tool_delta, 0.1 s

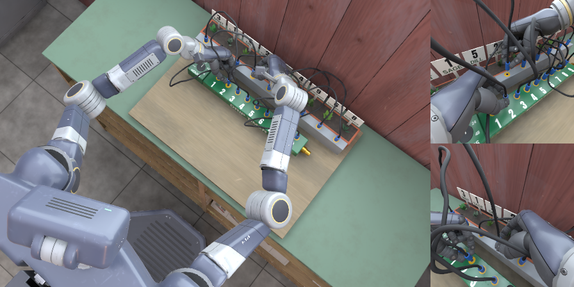R 134 1237 591, -53 82 23, 40 0 92, 1, tips 15 35 124, 16 59 126, 7 45 63, -10 43 57, -22 42 51. L 47 1268 580, 33 82 -47, -82 1 -57, 1, tips 15 -36 124, 16 -58 126, 7 -45 62, -10 -43 56, -22 -42 51. Base. Camera 1363, 1 96 28, 100 -1 0

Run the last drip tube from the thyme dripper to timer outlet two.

R499500502499500500499t501507498i501492498m500500500r500500499l500500500 L499500502499499500499t502482494i503518493m500500500r499500500l501501501
